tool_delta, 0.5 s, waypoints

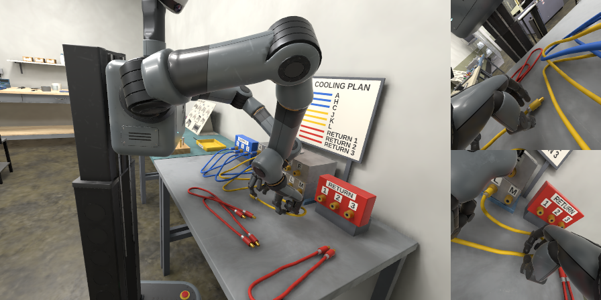R 239 424 656, 0 100 0, 97 0 23, 0, tips 18 43 107, 25 60 109, 6 45 63, -14 43 56. L 171 418 798, -2 100 -3, 94 3 35, 31, tips 17 -23 123, 26 -71 125, 6 -71 125, -13 -40 66. Base. Camera 1279, 2 30 95, 100 -8 0

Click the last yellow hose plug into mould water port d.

R501501500t503517488i499482488m500500501r500500500 L500501500500500500501t500501500i500499500m500499500r500500500 B500500501
